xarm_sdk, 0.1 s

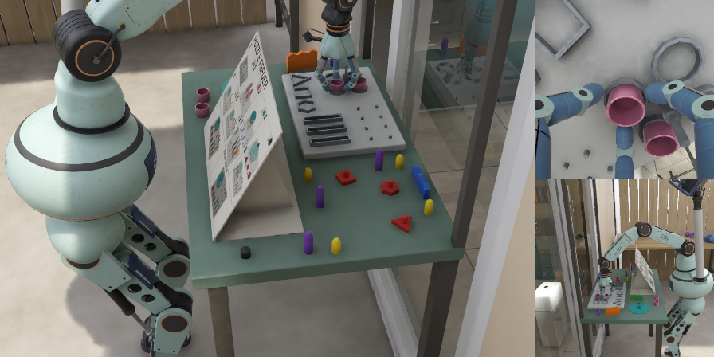R 561 221 48, 1 -1 -100, 94 35 1, 45, tips 0 -31 146, 27 15 146, -26 15 146. Base. Camera 219 -1295 978, 7 77 -63, 99 -12 -3
arm.set_servo_cartesian([561.3, 220.8, 47.6, 179.6, 0.7, 110.4])
arm.set_gripper_position(270)
arm.move_thumb(0.0, -30.6, 146.3)
arm.move_index(26.5, 15.3, 146.5)
arm.move_middle(-26.4, 15.0, 146.4)
base.move(0.0, 0.0, 0.0)

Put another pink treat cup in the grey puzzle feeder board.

arm.set_servo_cartesian([548.8, 220.3, 68.1, 179.6, 0.7, 111.7])
arm.set_gripper_position(283)
arm.move_thumb(0.0, -30.7, 146.3)
arm.move_index(27.5, 16.2, 146.5)
arm.move_middle(-27.4, 16.0, 146.4)
base.move(-0.1, 0.1, 0.0)
